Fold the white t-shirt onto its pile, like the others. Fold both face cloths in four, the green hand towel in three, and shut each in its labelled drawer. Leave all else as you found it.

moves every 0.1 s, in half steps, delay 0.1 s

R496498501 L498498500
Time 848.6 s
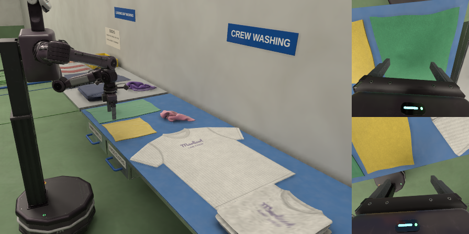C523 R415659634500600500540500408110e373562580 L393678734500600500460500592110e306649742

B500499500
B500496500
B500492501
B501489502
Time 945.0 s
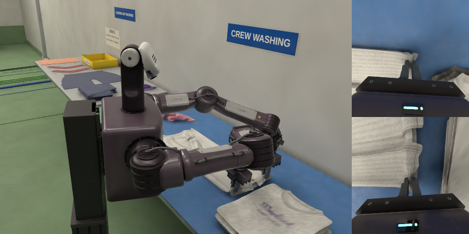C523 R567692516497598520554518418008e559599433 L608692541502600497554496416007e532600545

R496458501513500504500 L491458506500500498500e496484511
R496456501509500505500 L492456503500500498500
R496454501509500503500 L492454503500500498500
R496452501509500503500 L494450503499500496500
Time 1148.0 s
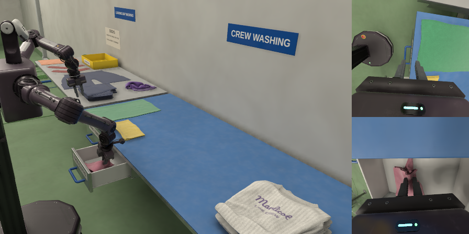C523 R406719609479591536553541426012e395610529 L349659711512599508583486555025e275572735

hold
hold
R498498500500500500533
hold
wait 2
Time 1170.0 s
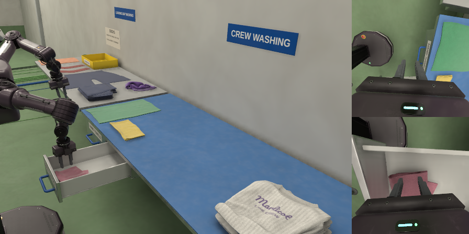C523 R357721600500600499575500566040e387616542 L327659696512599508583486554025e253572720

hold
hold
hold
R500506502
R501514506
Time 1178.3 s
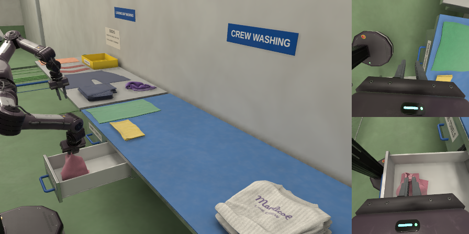C523 R369691588462575555581498558008e353608496 L327659696512599508583486555025e253572720

R496434503509500506500
R493432505507500507500
R490432512507500505500
R489434516505500503500
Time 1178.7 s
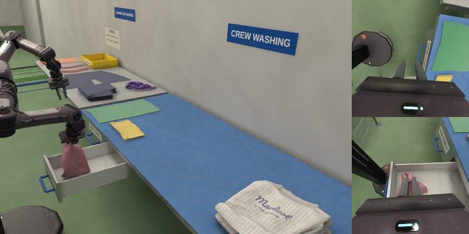C523 R368674590459569560581497558008e347608493 L327659696512599508583486555025e253572720

R487434519505500503500
R485436521507500505500
R484440523505500505500
R482444525e511508504
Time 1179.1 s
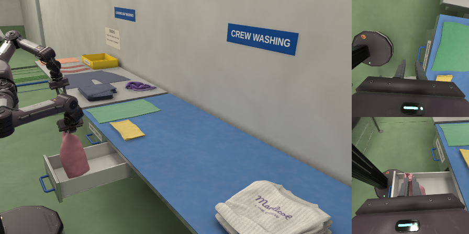C523 R366660594457565563581498558008e346609492 L327659696512599508583486555025e253572720

R479446528502500502500
R477448532
R474452537
R471454542
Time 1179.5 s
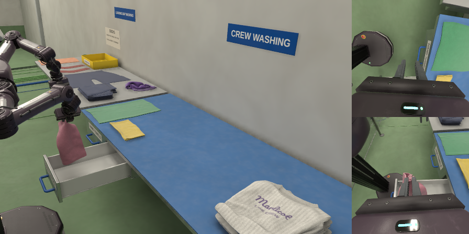C523 R361649601457564563581498558008e348609493 L327659696512599508583486554025e253572720

R471456544
R476466537
R482478525
R490488512
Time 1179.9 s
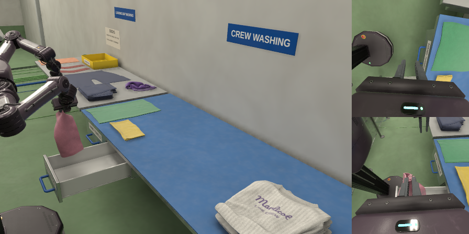C523 R357642609457565563581498558008e352608496 L327659696512599508583486555025e253572720

hold
hold
hold
hold
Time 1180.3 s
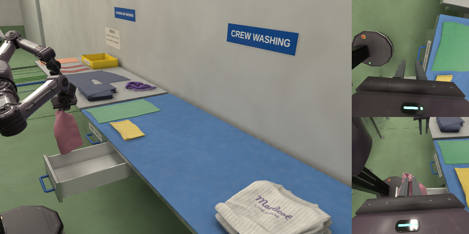C523 R356641610457564563581498558008e353608496 L327659696512599508583486554025e253572720

hold
hold
hold
hold
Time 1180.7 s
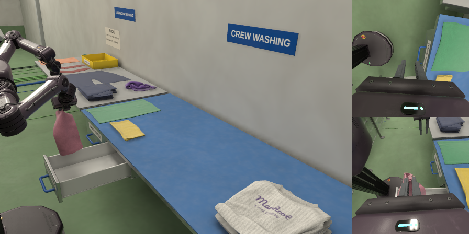C523 R356641610457564563581498558008e353608496 L327659696512599508583486555025e253572720

hold
hold
hold
hold
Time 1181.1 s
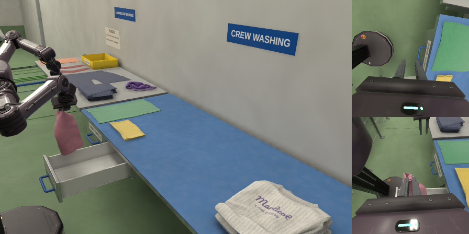C523 R356641610457564563581498558008e353608496 L327659696512599508583486555025e253572720

hold
hold
hold
hold
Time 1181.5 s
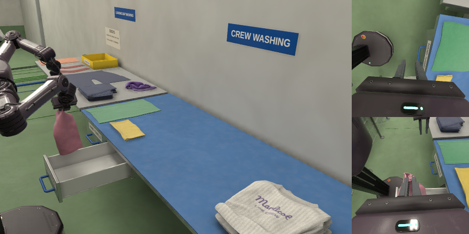C523 R356641610457564563581498558008e353608496 L327659696512599508583486555025e253572720

hold
hold
hold
hold
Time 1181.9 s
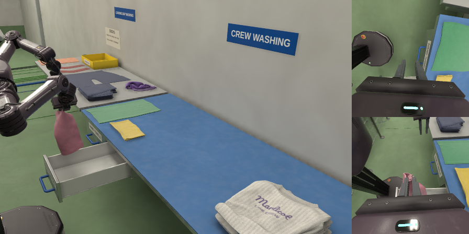C523 R356641610457564563581498558008e353608496 L327659696512599508583486555025e253572720

hold
hold
hold
hold
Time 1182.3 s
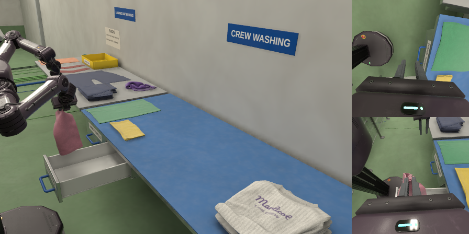C523 R356641610457564563581498558008e353608496 L327659696512599508583486554025e253572720

hold
hold
hold
hold
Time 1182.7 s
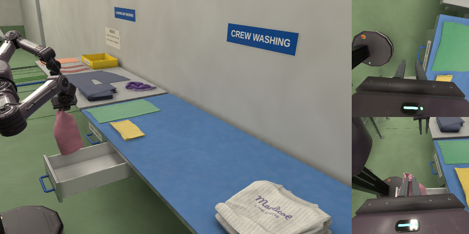C523 R356641610457564563581498558008e353608496 L327659696512599508583486555025e253572720

hold
hold
hold
hold
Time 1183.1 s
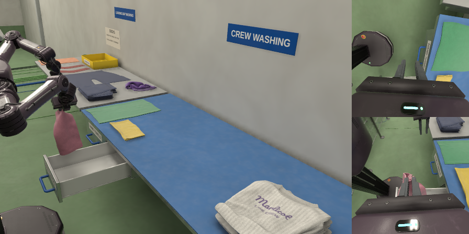C523 R356641610457564563581498558008e353608496 L327659696512599508583486555025e253572720

hold
hold
hold
hold
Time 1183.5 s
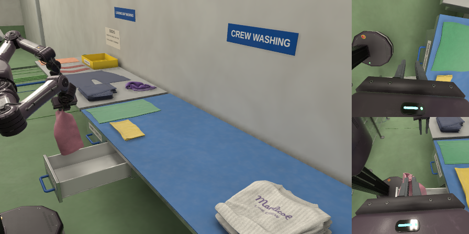C523 R356641610457564563581498558008e353608496 L327659696512599508583486555025e253572720

hold
hold
hold
hold
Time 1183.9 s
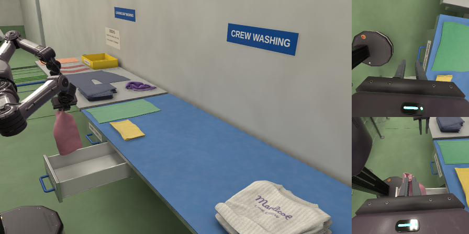C523 R356641610457564563581498558008e353608496 L327659696512599508583486555025e253572720

hold
hold
hold
hold
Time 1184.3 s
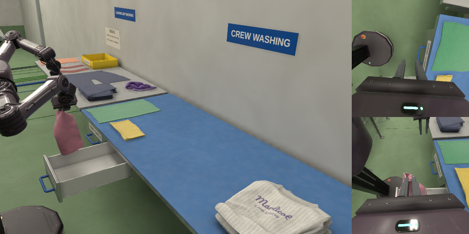C523 R356641610457564563581498558008e353608496 L327659696512599508583486555025e253572720

hold
hold
hold
hold
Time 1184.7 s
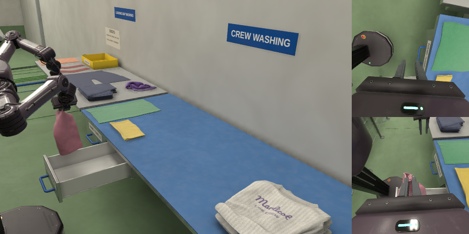C523 R356641610457564563581498558008e353608496 L327659696512599508583486555025e253572720

hold
hold
hold
hold
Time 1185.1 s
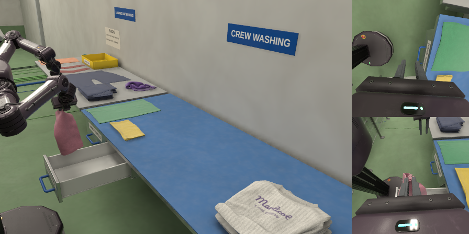C523 R356641610457564563581498558008e353608496 L327659696512599508583486554025e253572720

hold
hold
hold
hold
